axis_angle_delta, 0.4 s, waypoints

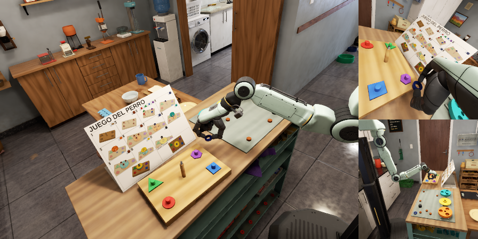R 620 70 1001, 3 12 -99, 99 16 5, 13, tips 22 34 129, 23 77 131, 9 54 76, -14 52 68. Base. Camera 388 665 1590, 42 -69 -59, -89 -43 -13

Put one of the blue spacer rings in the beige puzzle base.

position: 4.2 15.1 3.1; rotation: 0.17 0.02 0.98 3.1; gripper: 0.0; thumb: 0.0 0.6 -0.2; index: 0.1 -0.7 -0.3; middle: 0.0 0.0 0.0; ring: 0.0 0.0 0.0
base: 0.0 0.0 0.0
